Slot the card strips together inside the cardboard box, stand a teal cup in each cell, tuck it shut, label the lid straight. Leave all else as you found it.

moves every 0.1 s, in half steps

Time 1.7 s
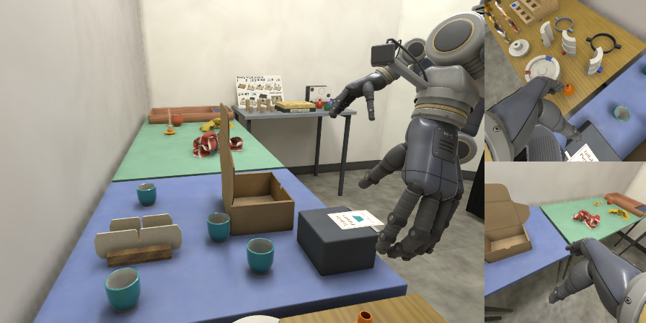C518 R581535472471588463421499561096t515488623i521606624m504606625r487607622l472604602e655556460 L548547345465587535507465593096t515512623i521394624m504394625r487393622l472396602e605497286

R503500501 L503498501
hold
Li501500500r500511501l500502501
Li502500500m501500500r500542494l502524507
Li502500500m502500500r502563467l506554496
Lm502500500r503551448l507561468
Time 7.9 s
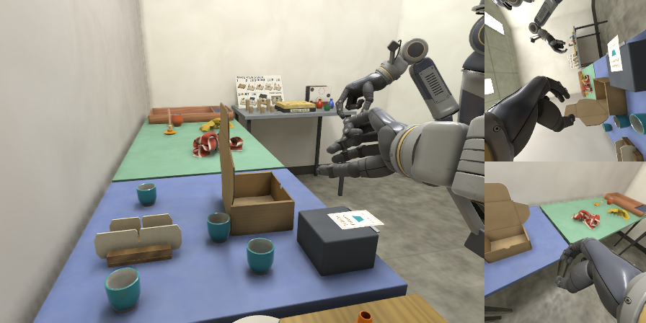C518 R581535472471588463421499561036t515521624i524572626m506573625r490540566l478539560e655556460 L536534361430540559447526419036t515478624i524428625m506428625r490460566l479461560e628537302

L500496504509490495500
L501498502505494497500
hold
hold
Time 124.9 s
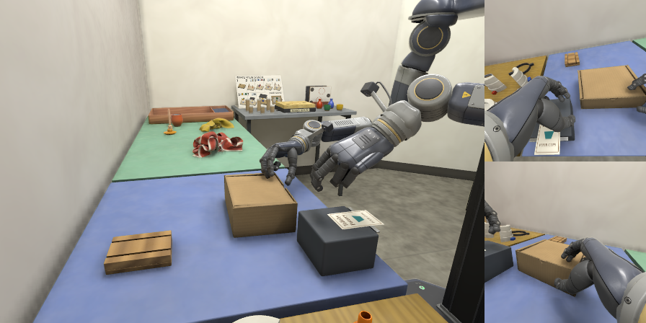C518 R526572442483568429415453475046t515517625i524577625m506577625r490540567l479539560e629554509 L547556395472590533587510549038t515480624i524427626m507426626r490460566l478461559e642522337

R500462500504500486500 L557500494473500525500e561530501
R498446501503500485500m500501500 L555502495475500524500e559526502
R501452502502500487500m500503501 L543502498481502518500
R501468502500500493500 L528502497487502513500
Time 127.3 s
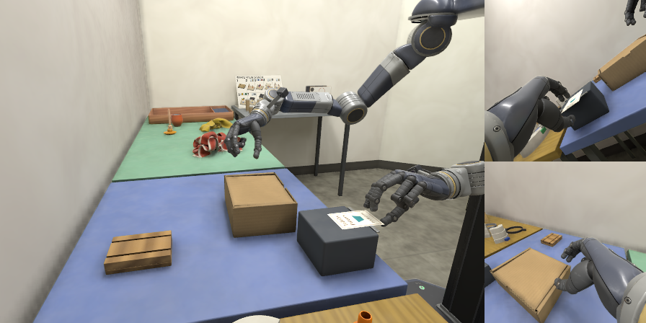C518 R503557450505575434411474464045t515517625i524577625m506577625r490540567l479539560e596536517 L571571387429564469563577514038t515480624i524427626m507426626r490460566l478461559e661534342

hold
hold
L495500499t500498500i500503500m500502500
L486500496t500494500i500506500m500506500
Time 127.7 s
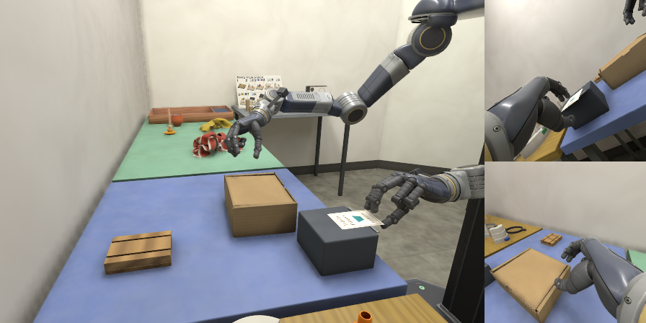C518 R503557450504575434411474464045t515517625i524577625m506577625r490540567l479539560e596536517 L570571387429562468562577513038t515480624i524427626m507427626r490460566l478461559e661534342

L481500495i500506500
L481500495t500495500i500506500m500506500
L486498496t500496500i500506500m500506500
Lt500496500i500506500m500506500
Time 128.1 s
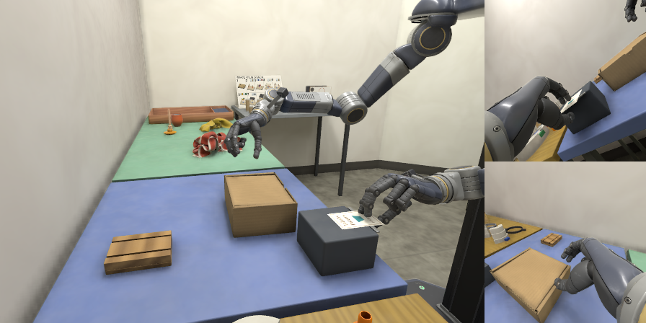C518 R503557450505575434411474464045t515517625i524577625m506577625r490540567l479539560e596536517 L566571385429562468562577513023t515473624i524435626m506434626r490460566l478461559e660535343

Lt500496500i500506500m500506500
Lt500495500i500507500m500506500
Lt500495500i499507500m500506500
Lt500495500i499507500m500506500
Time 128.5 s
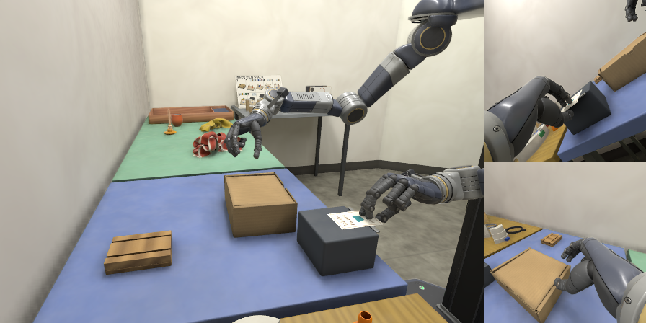C518 R503557450504575434411474464045t515517625i524577625m506577625r490540567l479539560e596536518 L566571385429562468562577513010t515468625i524443626m507442626r490460566l478461559e660535343

Lt500495500i500502499m500506500
Lt500497500i500501499m500506500
L500502500t500495498i499506498m500502498r500499499
Lr500500498l501500498
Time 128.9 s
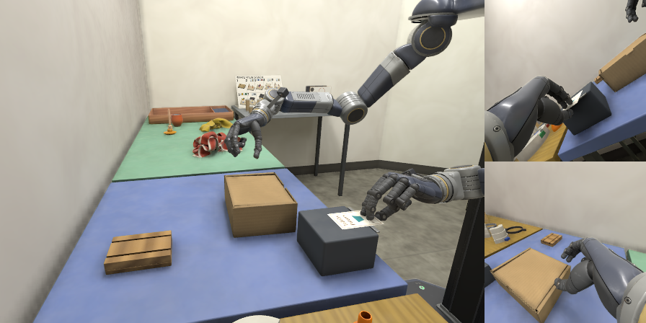C518 R503557450504575434411474464045t515517625i524577625m506577625r490540567l479539560e596536517 L566571385429562468562578513006t515466625i524445626m507445627r490460566l478461559e660534343

Lr500500497
L500502500499500498500r500500497l501500497
hold
hold
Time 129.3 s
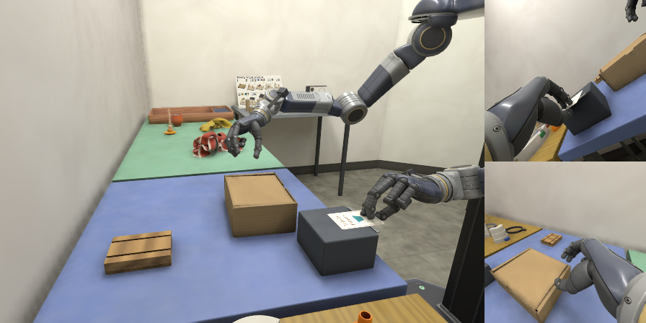C518 R503557450504575434411474464045t515517625i524577625m506577625r490540567l479539560e596536517 L566571385429562467562578513004t515465624i524446626m507446625r490460562l479461556e660535343

R503498501502498499500t500505500i500496500m500495500 L502502499r500499498l500499499
R502498499503496498500t500513500i500488500m500488500 L502500499
R500498500502496496500i500488500m500488500 L503496501
R500498500501496497500t500512500i500487500m500487500 L503488501
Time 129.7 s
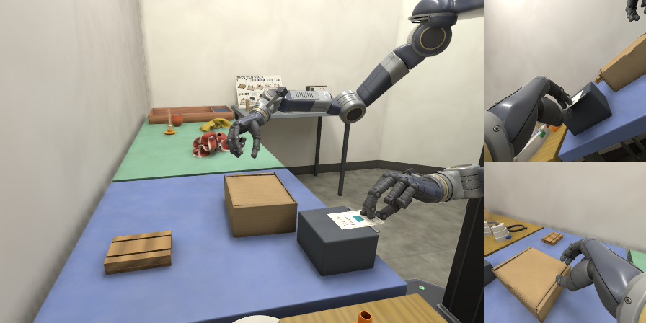C518 R503557450507576436411476461026t515527625i524568626m506567626r490540567l479539560e595535518 L566570385429562468562577513003t515464624i524446626m507447624r490459561l479460555e660534343

R503500501501496497500t500502499i500498499m500498499r500500499 L505478501
R503498501502496496500t500504499i500498499m500498499r500500497l500500498 L510470501t500499500
Rt500504500i500495500m500496500r500500499l500500499 L515460503t500499500
Rt500503500i500497500m500496500r500500501 L515452505
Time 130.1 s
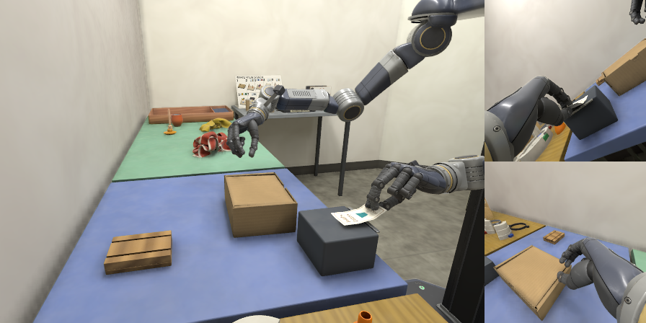C518 R503557450510577437411478459014t515532624i524562625m506562625r490540565l479539559e593534517 L568564386429563468562577513000t515462623i523450625m507447624r490459561l479460555e661533341

Rt500503500i500496500m500496500l500500501 L509452511m500501500
Rt500503499r499500500 L497456515499500503500t500499500
Rt500504499m500499499r500500498l500500498 L477464528499502505500
Rt500501500i500501500m500499500r499500500l500499500 L455476538499502505500t500498500i500501500
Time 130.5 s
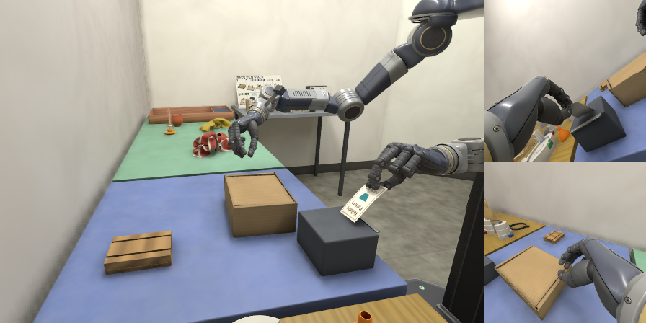C518 R503557450511577437411478459007t515536624i524558625m506558625r490540565l479539559e593534517 L566555389428561468561578512000t515462624i523450625m507447624r490459561l479460555e660534342

Rt500502500i500499500m500499500r500500499l500500499 L435488547500502507500
Rt500499500i500499500m500501500r500500501l500500501 L420496554499502510500i500502500m499501500
Rt500502500i500498500m500499500r500501499l500501499 L415500557499504510500m499502500
Rt500499501i500500501m500501501r500500501l501500501 L413502558498504508500t500498499e440528568
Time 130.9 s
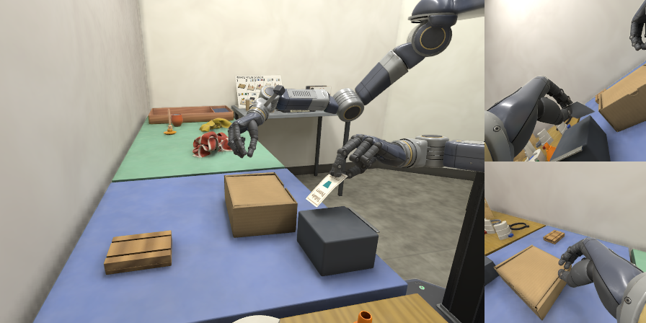C518 R503557450510577437411478459005t515537624i524558625m506558625r490540565l478539559e593534517 L549553400424557468557582511000t515462624i524450625m506447625r490459561l479460555e650543355

Rt500499501 L413502558498504508500t501497499i499502499e424512561
L413502558499504510500e414496555
L413500558499504510500e408482552
L415498557497504511500e406472553
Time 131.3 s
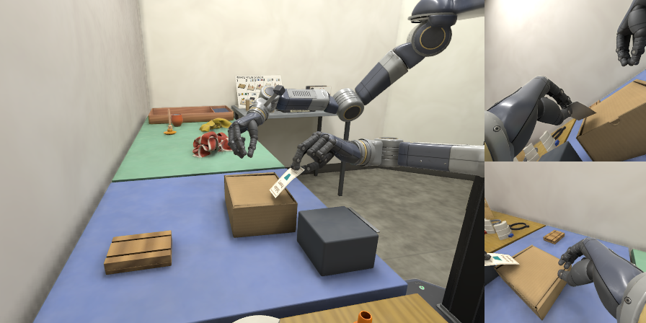C518 R503557450510577437411478459007t515536625i524558626m506558626r490540566l479539559e593534517 L530554413421552469553585508000t515462624i523450625m506448625r490459561l479460555e633543368

L423498550499504510500t500496499
L435498543500502507500
L455496531501502506500
L472496519500502504500
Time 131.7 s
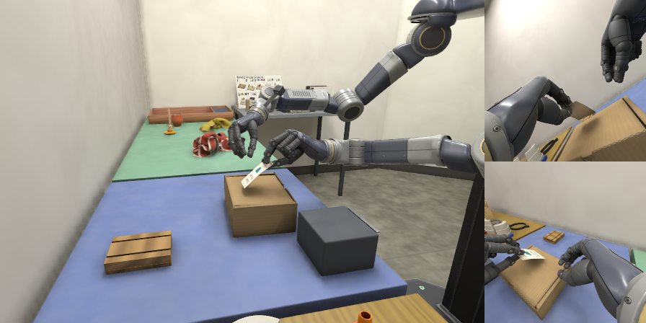C518 R503557450511577437411478459007t515536625i524558626m506558626r490540566l479539559e593534517 L515554423417548470548587507000t515462624i523450625m506448625r490459561l479460555e619538378

L488496507
hold
L502498499
hold
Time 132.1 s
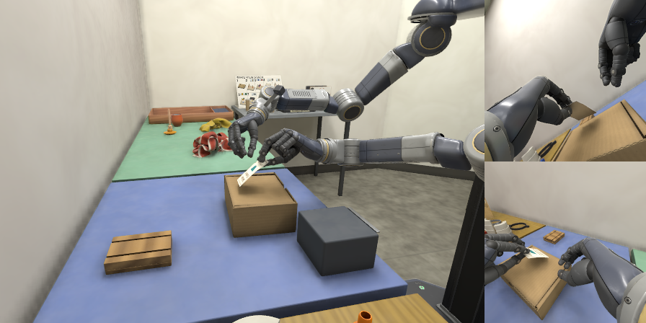C518 R503557450511577437411478459007t515536625i524558626m506558626r490540566l479539559e593534517 L514554424417547470547588506000t515462624i523450625m506448625r490459561l479460555e617537380

R502498496
R502502487 L503504498503500501500
R502504476 L505510497505498501500
R501510458 L508518498511496503500
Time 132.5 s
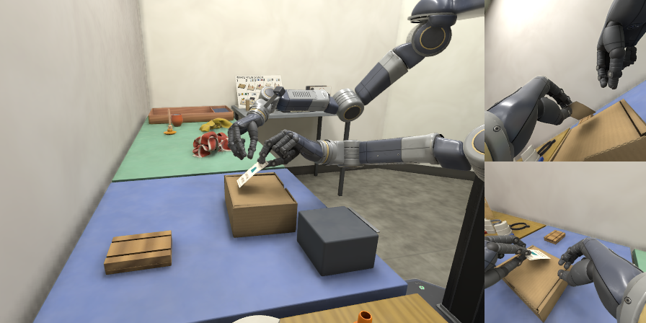C518 R503558447511577437411478459007t515536625i524558626m506558626r490540566l479539559e593534516 L514555424417547471547588508000t515462624i523450625m506448625r490459561l479460555e617537380

R499514443 L508524498514496504500
R499516436 L511528498513496502500
R500514437 L512528500510496501500
R502512452 L512524500
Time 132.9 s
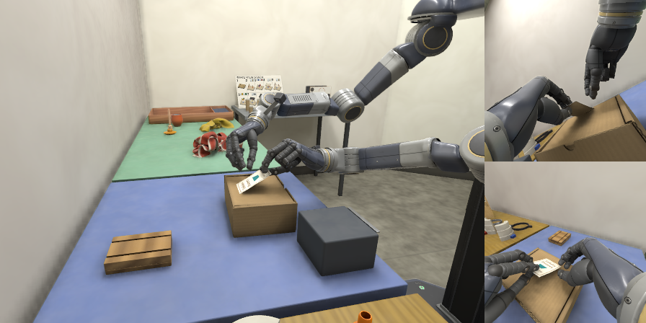C518 R502561434511577437412478459007t515536625i524558626m506558626r490540566l479539559e590533509 L515561424417548472545587518000t515462624i523450625m506448625r490459561l479460555e618539383

R502506468 L513520502
R501502486 L512518500
L510516501
L507512500
